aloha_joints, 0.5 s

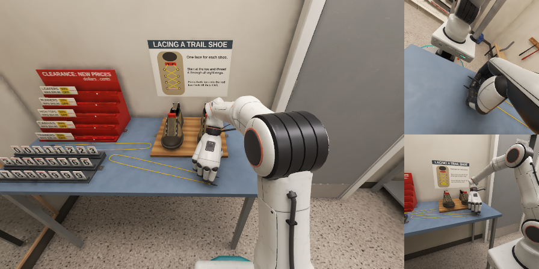R joints -11 22 96 -25 119 162, 460 122 -3, -1 1 -100, -97 25 2, 0, tips 24 57 155, 26 75 156, 9 62 105, -14 57 94, -30 55 85. Torso joints 310. Base. Camera 27 158 587, 78 1 -63, 2 -100 0
[-0.195, 0.378, 1.680, -0.431, 2.083, 2.825, 0.00, 0.024, 0.057, 0.155, 0.026, 0.075, 0.156, 0.009, 0.062, 0.105, -0.014, 0.057, 0.094, -0.030, 0.055, 0.085, 0.310, 0.000, 0.000, 0.000]

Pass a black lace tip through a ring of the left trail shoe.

[-0.186, 0.359, 1.667, -0.463, 2.131, 2.796, 0.00, 0.027, 0.076, 0.144, 0.030, 0.057, 0.145, 0.009, 0.062, 0.097, -0.014, 0.057, 0.087, -0.029, 0.057, 0.078, 0.309, 0.000, 0.000, 0.000]
